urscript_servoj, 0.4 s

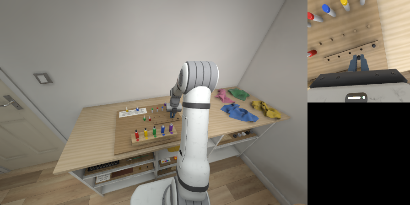R joints 15 27 108 0 44 -3, 550 -132 82, 1 0 -100, -20 -98 0, 10. Torso joints 494. Base. Camera 9 132 679, 77 -16 -62, -20 -98 0
servoj([0.2632, 0.4769, 1.8876, 0.0000, 0.7622, -0.0586])
rq_move(231)
set_torso([0.494])
set_base([0.000, 0.000, 0.0000])

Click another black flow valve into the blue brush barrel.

servoj([0.1591, 0.2539, 2.0292, -0.0024, 0.8508, -0.0728])
rq_move(254)
set_base([0.000, 0.000, 0.0003])
